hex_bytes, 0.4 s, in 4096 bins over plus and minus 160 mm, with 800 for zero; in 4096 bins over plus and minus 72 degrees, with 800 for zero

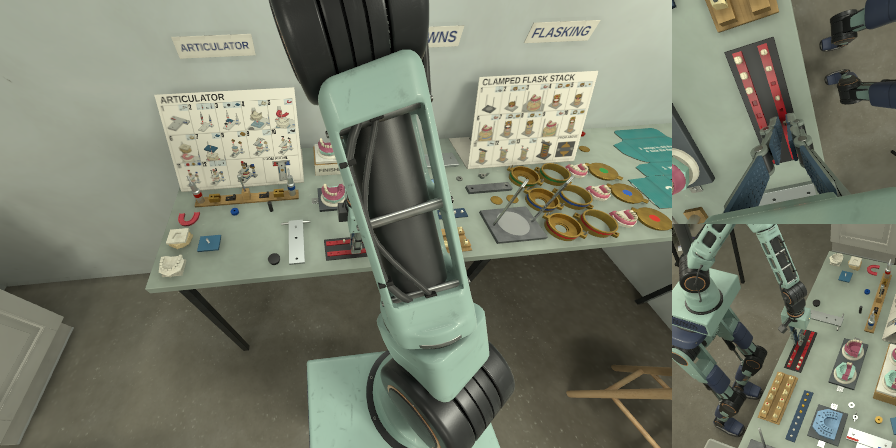R 54 633 419, -1 100 1, 11 1 -99, 10. Base. Camera 674, 0 79 61, 100 0 0

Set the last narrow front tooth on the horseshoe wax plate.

83080087E800800800ED1800800800
